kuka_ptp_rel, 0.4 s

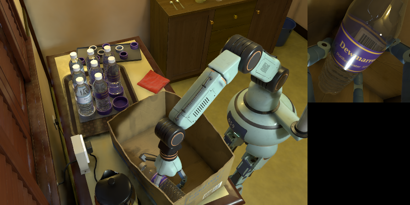R joints -17 38 79 8 52 169, 583 211 58, 8 16 -98, -91 -38 -14, 74, tips 0 -51 148, 38 19 147, -37 20 146. Torso joints 316. Base. Camera 835 645 1021, -28 -62 -73, -91 41 0

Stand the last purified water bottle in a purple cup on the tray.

PTP_REL {A1 2.01, A2 -9.24, A3 4.86, A4 -4.31, A5 -0.47, A6 -2.38}
GRIP(59.2)
